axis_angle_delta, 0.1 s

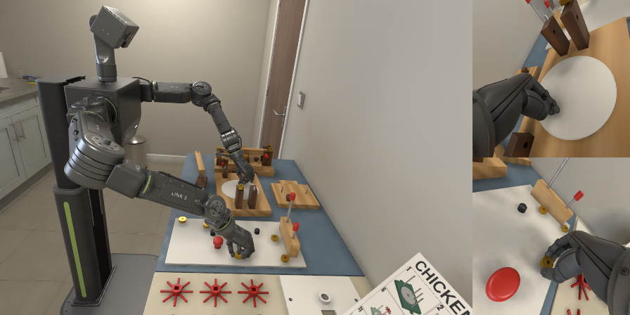R 540 -411 884, 0 0 -100, 100 3 0, 18, tips 13 23 104, 20 54 105, 5 54 105, -8 34 52, -18 34 47. L 579 -10 895, 1 1 -100, -75 67 0, 0, tips 11 -53 90, 16 -27 99, 6 -29 95, -10 -37 99, -23 -65 92. Base. Camera 442 -1014 1469, 9 91 -41, 99 -6 10

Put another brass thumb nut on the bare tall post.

right position: 0.2 0.0 0.1; rotation: 0.01 1.00 0.03 0.1; gripper: 0.4; thumb: 0.1 0.9 -0.2; index: -0.1 -0.6 -0.2; middle: 0.0 -0.4 -0.1; ring: 0.0 0.0 -0.2; little: 0.0 0.0 -0.2
left position: 0.0 0.0 -1.3; rotation: -0.62 0.78 -0.10 0.3; gripper: 0.1; thumb: -0.2 2.1 1.0; index: 0.5 -1.9 0.8; middle: -0.8 -1.6 0.8; ring: -0.1 -0.5 0.3; little: 0.0 0.0 0.0
base: 0.0 0.0 0.0
